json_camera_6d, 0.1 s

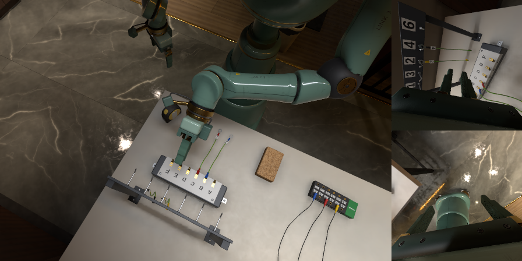R -132 -299 888, -3 35 94, -53 -80 29, 110. L -39 73 615, -36 88 30, 23 -22 95, 20. Base. Camera 802, 3 -35 -93
{"right": {"position": [-0.132, -0.299, 0.888], "rotation": [-0.850, 0.483, -0.210, -0.526, -0.801, 0.285], "gripper": 0.110}, "left": {"position": [-0.039, 0.073, 0.615], "rotation": [-0.903, -0.411, 0.123, 0.231, -0.225, 0.947], "gripper": 0.020}, "base": [0.000, 0.000, 0.000]}

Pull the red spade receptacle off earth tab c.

{"right": {"position": [-0.132, -0.300, 0.888], "rotation": [-0.850, 0.483, -0.210, -0.526, -0.801, 0.285], "gripper": 0.110}, "left": {"position": [-0.023, 0.072, 0.629], "rotation": [-0.944, -0.274, -0.183, -0.046, -0.440, 0.897], "gripper": 0.020}, "base": [0.000, 0.000, 0.000]}
